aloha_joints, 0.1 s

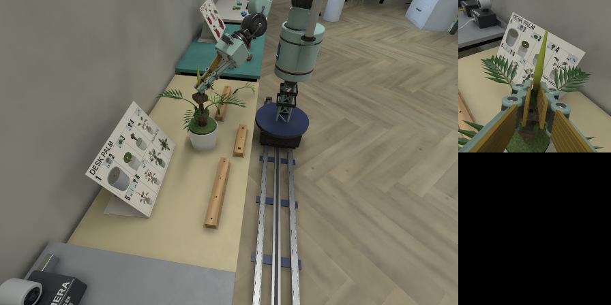R joints -70 46 106 -139 31 -22, 481 916 1055, 57 59 -57, 72 -69 -1, 11. Torso joints 193. Base. Camera 219 1779 1583, 10 -68 -72, -99 -17 2
[-1.224, 0.801, 1.845, -2.434, 0.536, -0.379, 0.06, 0.193, 0.000, 0.000, 0.000]

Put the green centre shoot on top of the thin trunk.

[-1.224, 0.810, 1.845, -2.444, 0.543, -0.367, 0.00, 0.193, 0.000, 0.000, 0.000]
